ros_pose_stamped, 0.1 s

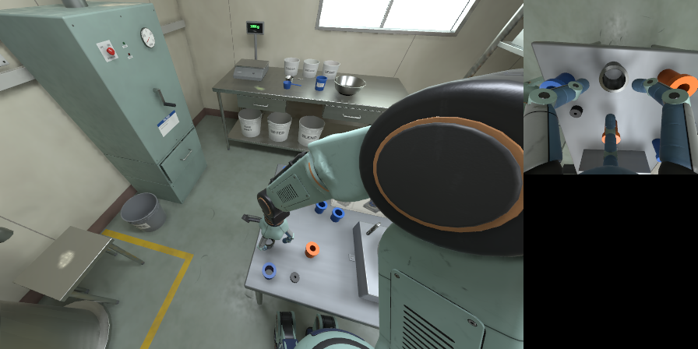R 299 195 81, -1 -1 -100, 80 -60 0, 71, tips 0 -44 146, 37 22 146, -38 21 146. Base. Camera 52 216 706, 66 5 -75, 7 -100 0
pose: {position: {x: 0.2992, y: 0.1947, z: 0.0813}, orientation: {x: 0.896, y: 0.445, z: -0.006, w: 0.005}}
gripper: {position: 0.0706}
thumb: {thumb_x: 0.0000, thumb_y: -0.0436, thumb_z: 0.1464}
index: {index_x: 0.0370, index_y: 0.0216, index_z: 0.1460}
middle: {middle_x: -0.0378, middle_y: 0.0213, middle_z: 0.1462}
base: {forward: 0.0000, left: 0.0000, turn_left: 0.000}

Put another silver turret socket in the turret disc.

pose: {position: {x: 0.3023, y: 0.2071, z: 0.0753}, orientation: {x: 0.896, y: 0.445, z: -0.003, w: 0.000}}
gripper: {position: 0.0711}
thumb: {thumb_x: 0.0000, thumb_y: -0.0440, thumb_z: 0.1464}
index: {index_x: 0.0373, index_y: 0.0218, index_z: 0.1461}
middle: {middle_x: -0.0386, middle_y: 0.0217, middle_z: 0.1462}
base: {forward: -0.0001, left: -0.0001, turn_left: 0.000}
